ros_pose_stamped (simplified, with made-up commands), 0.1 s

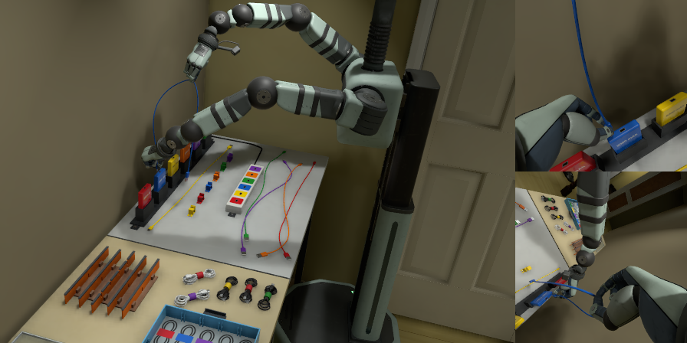R 600 109 411, 33 -4 -94, 12 99 0, 0, tips 15 34 91, 16 44 91, 5 38 53, -8 36 47. L 688 174 139, -4 -44 -90, -100 7 1, 0, tips 13 -33 104, 13 -47 105, 5 -37 55, -9 -35 49. Base. Camera 252 1654 945, 7 -88 -46, -99 -12 10
right_pose: {position: {x: 0.6004, y: 0.1090, z: 0.4111}, orientation: {x: 0.060, y: 0.983, z: -0.011, w: 0.171}}
right_gripper: {position: 0.0000}
right_thumb: {thumb_x: 0.0147, thumb_y: 0.0337, thumb_z: 0.0907}
right_index: {index_x: 0.0159, index_y: 0.0442, index_z: 0.0915}
right_middle: {middle_x: 0.0054, middle_y: 0.0381, middle_z: 0.0527}
right_ring: {ring_x: -0.0083, ring_y: 0.0360, ring_z: 0.0469}
left_pose: {position: {x: 0.6881, y: 0.1745, z: 0.1390}, orientation: {x: 0.665, y: -0.712, z: 0.150, w: 0.169}}
left_gripper: {position: 0.0000}
left_thumb: {thumb_x: 0.0127, thumb_y: -0.0329, thumb_z: 0.1045}
left_index: {index_x: 0.0134, index_y: -0.0472, index_z: 0.1055}
left_middle: {middle_x: 0.0054, middle_y: -0.0366, middle_z: 0.0551}
left_ring: {ring_x: -0.0086, ring_y: -0.0351, ring_z: 0.0489}
base: {forward: 0.0000, left: 0.0000, turn_left: 0.000}

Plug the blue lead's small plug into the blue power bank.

right_pose: {position: {x: 0.6003, y: 0.1090, z: 0.4111}, orientation: {x: 0.060, y: 0.983, z: -0.011, w: 0.171}}
right_thumb: {thumb_x: 0.0155, thumb_y: 0.0401, thumb_z: 0.0870}
right_index: {index_x: 0.0167, index_y: 0.0382, index_z: 0.0878}
right_middle: {middle_x: 0.0054, middle_y: 0.0373, middle_z: 0.0534}
left_pose: {position: {x: 0.6881, y: 0.1744, z: 0.1391}, orientation: {x: 0.665, y: -0.712, z: 0.150, w: 0.169}}
left_thumb: {thumb_x: 0.0135, thumb_y: -0.0397, thumb_z: 0.1024}
left_index: {index_x: 0.0145, index_y: -0.0404, index_z: 0.1032}
left_middle: {middle_x: 0.0053, middle_y: -0.0365, middle_z: 0.0549}
left_ring: {ring_x: -0.0086, ring_y: -0.0351, ring_z: 0.0488}
base: {forward: -0.0001, left: 0.0000, turn_left: 0.000}
